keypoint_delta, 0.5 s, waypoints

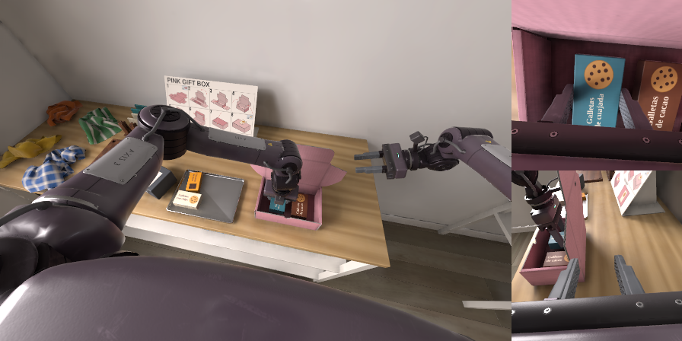R 351 507 381, -89 40 19, 21 0 98, 45. L 88 651 320, 3 99 17, 98 1 -21, 56. Base. Head 12 55. Camera 1554, 0 82 57, 100 0 0

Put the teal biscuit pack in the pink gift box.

R501500500499501495500501503 L500513499494499502505499500 B500500500
